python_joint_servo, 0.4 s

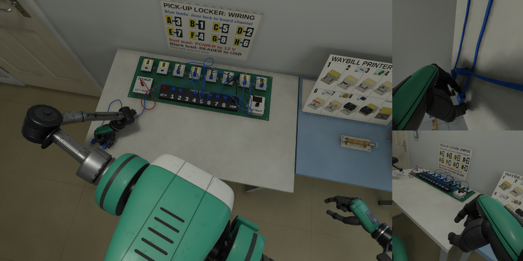R joints 113 112 -94 95 146 -88 -46, 329 -451 222, -11 55 -83, 75 59 29, 12, tips 15 28 124, 15 66 126, 6 44 74, -10 40 66, -21 39 60. L joints 3 111 -38 126 79 -98 119, 146 486 12, -70 -13 -70, 18 -98 0, 13, tips 14 -27 124, 15 -66 125, 6 -43 74, -10 -40 66, -22 -39 59. Torso joints 207. Base. Camera 107 -33 1061, 28 15 -95, 48 -88 0
right.servo_j([1.965, 1.950, -1.641, 1.652, 2.545, -1.531, -0.800])
right.gripper.move(0.012)
right.move_thumb(0.015, 0.028, 0.124)
right.move_index(0.015, 0.066, 0.126)
right.move_middle(0.006, 0.044, 0.074)
right.move_ring(-0.010, 0.040, 0.066)
right.move_little(-0.021, 0.039, 0.060)
left.servo_j([0.055, 1.939, -0.657, 2.192, 1.385, -1.706, 2.069])
left.gripper.move(0.013)
left.move_thumb(0.014, -0.027, 0.124)
left.move_index(0.015, -0.066, 0.125)
left.move_middle(0.006, -0.043, 0.074)
left.move_ring(-0.010, -0.040, 0.066)
left.move_little(-0.022, -0.039, 0.059)
torso.move(0.207)
base.move(0.000, 0.000, 0.000)

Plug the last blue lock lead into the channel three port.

right.move_index(0.015, 0.066, 0.125)
right.move_ring(-0.010, 0.040, 0.065)
left.servo_j([0.054, 1.938, -0.656, 2.191, 1.384, -1.707, 2.070])
left.gripper.move(0.004)
left.move_thumb(0.015, -0.033, 0.124)
left.move_index(0.016, -0.060, 0.125)
left.move_little(-0.021, -0.039, 0.059)
